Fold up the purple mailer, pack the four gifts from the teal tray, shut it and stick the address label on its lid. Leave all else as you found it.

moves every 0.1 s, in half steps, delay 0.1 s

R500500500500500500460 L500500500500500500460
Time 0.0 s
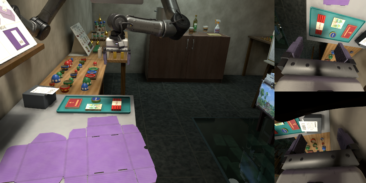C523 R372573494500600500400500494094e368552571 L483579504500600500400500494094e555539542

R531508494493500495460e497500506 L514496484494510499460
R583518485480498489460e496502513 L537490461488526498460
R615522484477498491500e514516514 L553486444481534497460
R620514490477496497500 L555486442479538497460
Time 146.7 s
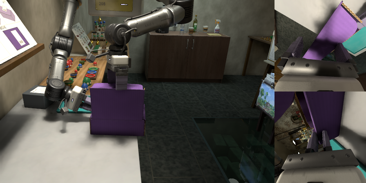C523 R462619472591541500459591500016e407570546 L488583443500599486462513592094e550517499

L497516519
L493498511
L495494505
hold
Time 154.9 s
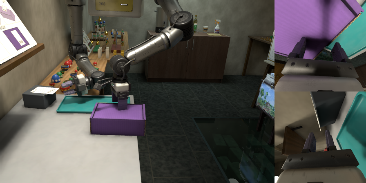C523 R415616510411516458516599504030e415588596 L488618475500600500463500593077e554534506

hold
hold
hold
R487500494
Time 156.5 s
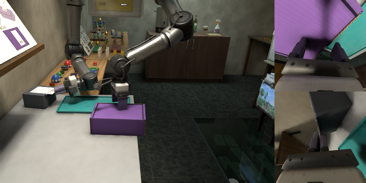C523 R406617507409518462517598507003e410588594 L488618475500600500463500593077e554534506

hold
hold
R502500500 L500496498
R510486499 L499476494
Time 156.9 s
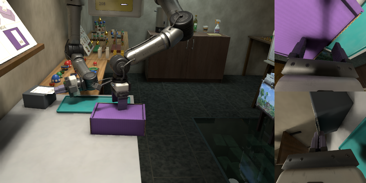C523 R406617507409517462516599506002e410588594 L488618475500600500463500593077e554534506

R520468497 L500452488500502500470e506466485
R538456497 L500448470500510500500e500464484
R552452493 L495456452500516498500
R557452490500498500500e546500494 L490464439498522498500
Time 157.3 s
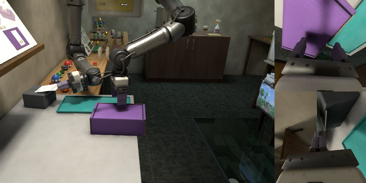C523 R412610507409518462517598507000e412588594 L488609470500600500467500594075e555529504

R563456485500494500500e550498497 L488468427498526500500
R564466479498484500500 L491470422498528500500
R563476473498472502500 L491472422496530499500
R560488468500460502500 L487472423496530499500
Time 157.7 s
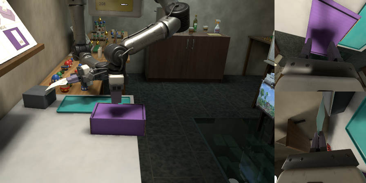C523 R425601503413518454516598508000e420588593 L486602454500600498486502599047e547525501

R562496465500452500500 L488472429498526500500
R562500463500450500500 L494482456498516500500
R563502461500448500500e466500488
R564502463500448500500e461498483
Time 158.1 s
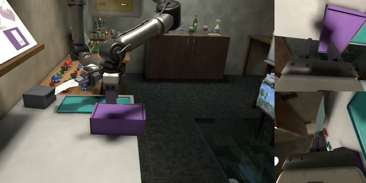C523 R439600495433518427512598513000e418588592 L484597442500600497502503600047e537523499

R564500463500448498500e463498481 L500502500500500500500
R564500463500448498500e465496479
R566500465500448500500e466494472 L500500500
R564500467500448500500
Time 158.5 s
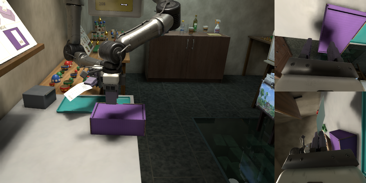C523 R453600487466518408507598516000e411587588 L484597442500600497502503600047e537523499

R564502467500448500500
R564502467500448500500
R566500467500448500500
R564500469500448500500
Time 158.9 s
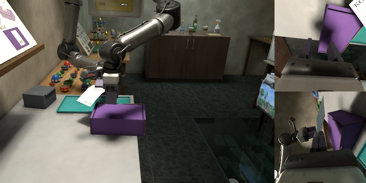C523 R467600480502517402500598517000e405585580 L484597442500600497502503600047e537523499

R565500471500448500500
R565500471502448498500
R559500474502450498500
R536500483500468500500
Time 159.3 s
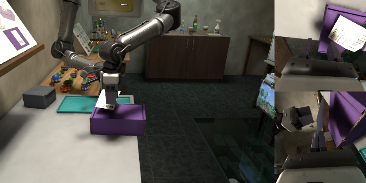C523 R481600474539517410494599516000e401581569 L484597442500600497502503600047e537523499

hold
hold
hold
R495516497500494500500 L500526502
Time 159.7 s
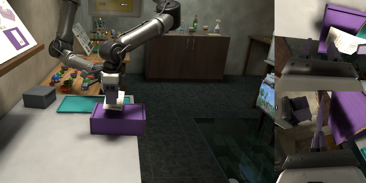C523 R484600473547517414492599515000e399579563 L484597443500600497502503600047e537523499

R494530497500488500500 L501552504500498500500
R494536499502488502500 L499564508500496500500
R496532499 L499558504
R500528498500498500500 L500550502
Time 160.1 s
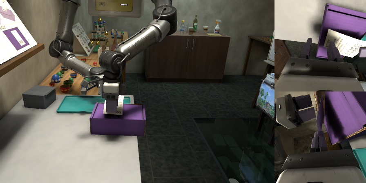C523 R483606473553518417490598515000e399579564 L484608444500600497500503600047e534528501

R502528502 L502542502e477518507
R500518502 L500536502500498500500
L500528500
R498500498
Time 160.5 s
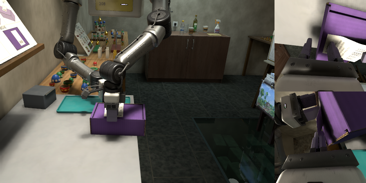C523 R483611472554518417491598515000e404581568 L484616444500600497499503600048e529533503

L502510500
hold
hold
R500500502500500500527
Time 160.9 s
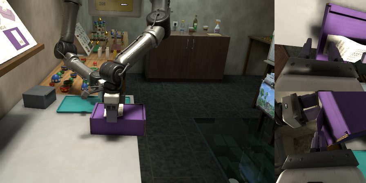C523 R483611472554518418491598515000e405581568 L484616444500600498500502600048e528534503

hold
R500500502498500502500 L500510500
hold
hold
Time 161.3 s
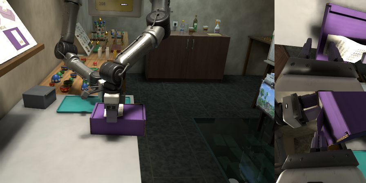C523 R483610472554517417491598515005e405582569 L484617444500600498500502600048e528534503

hold
hold
hold
R495498507
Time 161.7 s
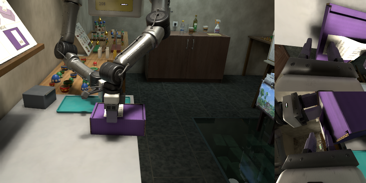C523 R483611472554517417491598515027e405582569 L484617444500600498500502600048e528534503

R490496516
R483496523
R480498529
R478494531500500500518
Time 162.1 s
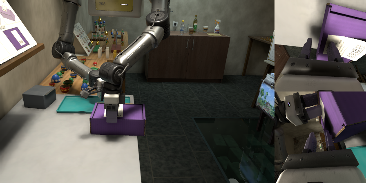C523 R481610476554518417490598515027e401581570 L484617444500600498499502600048e528534503

R473488536
R462478535 L503500506
R449462527 L506488515
R444450518 L513484535
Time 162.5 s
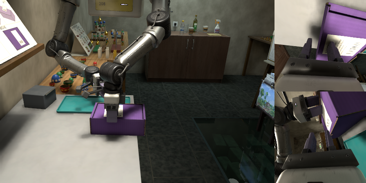C523 R474606483554518417490598515033e391580573 L484617445500600498499502600047e529534503

R443446512 L522490560
R457460508 L523506565
R478482505 L515520548
L507520523
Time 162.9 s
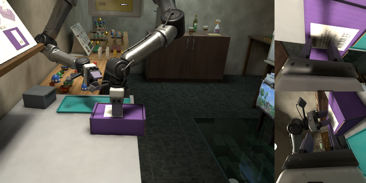C523 R463597486554518418490598515045e375574572 L488616456500600497499503600047e544532503

L503510506
L500500502
L494488503e499488494
R500500502 L478484499e485486492
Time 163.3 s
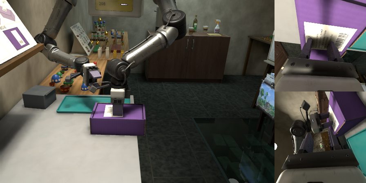C523 R463597486554517417490598515045e374574572 L488617458500600497499503600047e545533504

L453490496
L449506499
L466518503
L490518501
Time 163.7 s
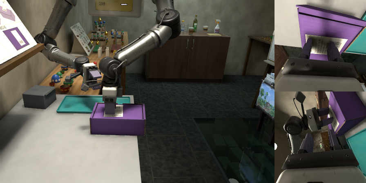C523 R463596486554517417490598515045e374574573 L480616458500600497499503600047e539532503

hold
L500500502
L501490504
L500486516
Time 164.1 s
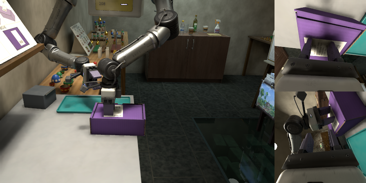C523 R463597486554517417490598515045e374574573 L479617458500600497499503600047e537533503

L501492534
L499506538
L500518526
L499516510
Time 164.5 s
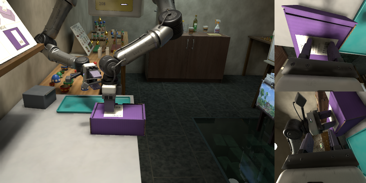C523 R463596486554517417490598515045e374574573 L479617464500600497499503600047e541533503

L500508502
L502500500
L508488501
L524484501e525482494
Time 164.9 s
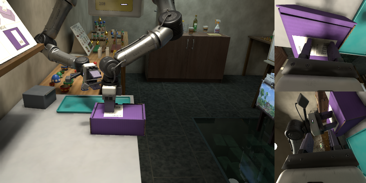C523 R463597486554517417490598515045e374574573 L479617465500600497499503600047e541534504

L548490497
L550504499
L533518502
L510520503
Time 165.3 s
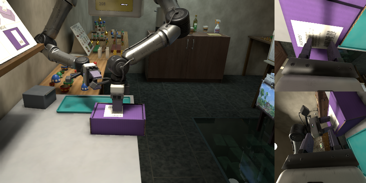C523 R463596486554517417491598515045e374574572 L488616465500600497499503600047e549531504

hold
L502490500
L504464499
L518442498
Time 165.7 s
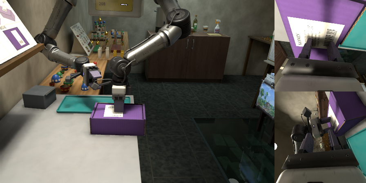C523 R463597486554517417490598515045e374574573 L489616465500600497499503600047e550532504

L542438498
L565444501
L575448502e572456510
L579448499
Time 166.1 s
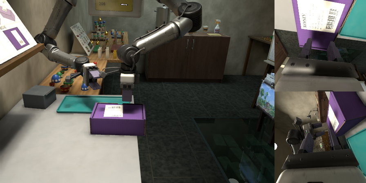C523 R463596486554517417490598515045e374574572 L499603465500600497499503600047e561524504

L579448499
L561462502
L531482502
hold
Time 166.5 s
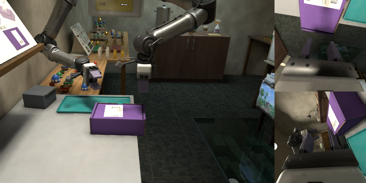C523 R463596486554517417491598515045e374574572 L514594465500600497499503600047e576516508

hold
hold
hold
hold
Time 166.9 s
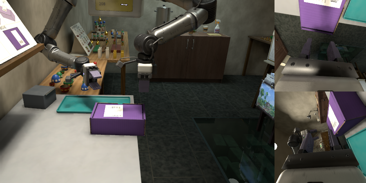C523 R463596486554517417490598515045e374574572 L514594465500600497499503600047e576516509

hold
hold
hold
hold
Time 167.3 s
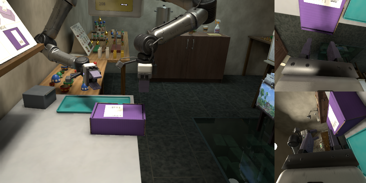C523 R463596486554517417490598515045e374574572 L514594465500600497499503600047e576516509

hold
hold
hold
hold
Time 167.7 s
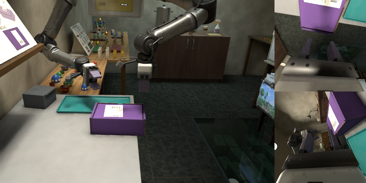C523 R463596486554517417490598515045e374574572 L514594465500600497499503600047e576516509

done
